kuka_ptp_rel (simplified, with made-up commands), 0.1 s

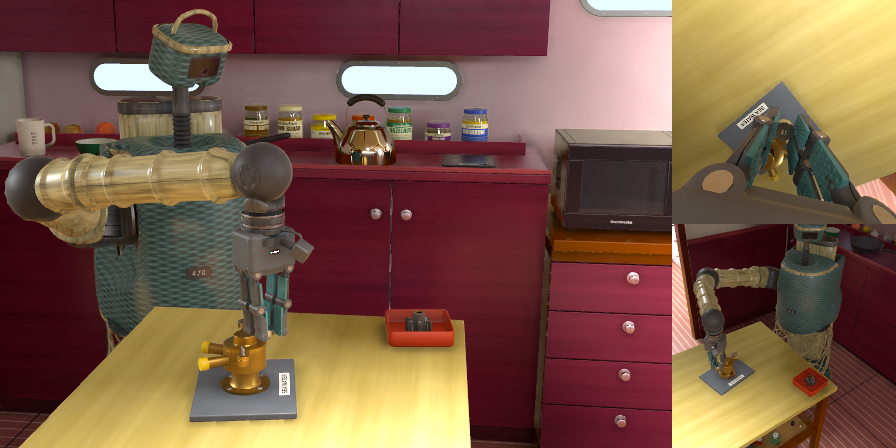R joints 110 16 82 60 108 98 -155, 914 -24 145, 0 0 -100, 33 -94 0, 21. Torso joints 399. Base. Camera 2113 -327 610, -92 32 -24, 33 94 0

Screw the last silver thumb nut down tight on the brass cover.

PTP_REL {A1 0.03, A2 0.92, A3 0.10, A4 1.53, A5 -0.14, A6 -0.11, A7 -1.62}
GRIP(14.8)
